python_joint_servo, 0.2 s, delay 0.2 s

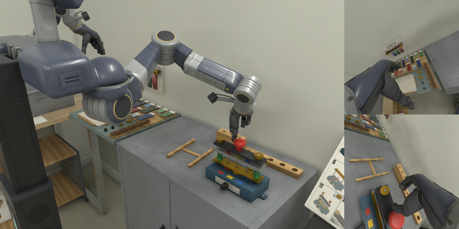R joints -14 108 111 88 -74 -86 -116, 517 -303 1074, 0 0 -100, 76 65 0, 50, tips 21 16 124, 24 82 126, 7 81 125, -10 40 66, -22 39 59. L joints 87 99 -31 118 99 -113 48, 322 332 1302, 0 -1 -100, -97 -26 0, 96, tips 15 12 123, 21 -106 124, 4 -106 125, -13 -107 122, -28 -104 102. Torso joints 668. Base. Camera -254 -840 1555, 61 69 -40, 74 -67 -2
right.servo_j([-0.241, 1.877, 1.932, 1.538, -1.299, -1.495, -2.024])
right.gripper.move(0.050)
right.move_thumb(0.021, 0.016, 0.124)
right.move_index(0.024, 0.082, 0.126)
right.move_middle(0.007, 0.081, 0.125)
right.move_ring(-0.010, 0.040, 0.066)
right.move_little(-0.022, 0.039, 0.059)
left.servo_j([1.523, 1.722, -0.540, 2.051, 1.720, -1.969, 0.842])
left.gripper.move(0.096)
left.move_thumb(0.015, 0.012, 0.123)
left.move_index(0.021, -0.106, 0.124)
left.move_middle(0.004, -0.106, 0.125)
left.move_ring(-0.013, -0.107, 0.122)
left.move_little(-0.028, -0.104, 0.102)
torso.move(0.668)
base.move(0.000, 0.000, 0.000)

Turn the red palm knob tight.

right.servo_j([-0.165, 1.870, 1.948, 1.458, -1.319, -1.499, -2.017])
right.gripper.move(0.052)
right.move_thumb(0.010, 0.013, 0.124)
right.move_index(0.024, 0.082, 0.125)
right.move_middle(0.006, 0.081, 0.125)
right.move_ring(-0.010, 0.040, 0.065)
right.move_little(-0.021, 0.039, 0.059)
left.servo_j([1.525, 1.726, -0.533, 2.049, 1.726, -1.972, 0.843])
torso.move(0.667)
